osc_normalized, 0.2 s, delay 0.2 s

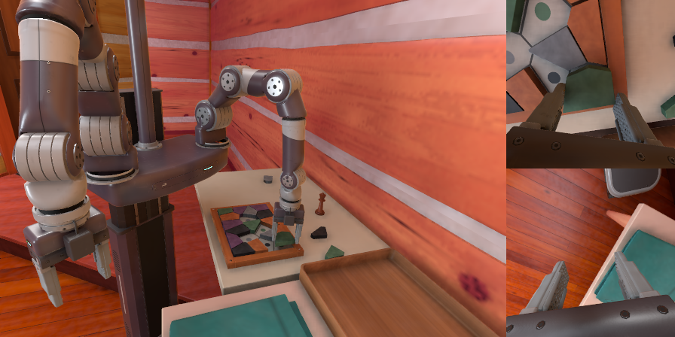R 307 -383 251, -1 0 -100, 1 100 0, 65. L 392 193 57, 0 0 -100, 85 53 0, 67. Base. Camera 731 -504 614, -53 76 -38, 80 59 5

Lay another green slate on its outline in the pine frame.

[0.000, 0.000, 0.000, 0.000, 0.000, 0.000, -0.38, -0.002, 0.002, -0.061, 0.000, 0.000, 0.000, -0.26, 0.000, 0.000, 0.000]
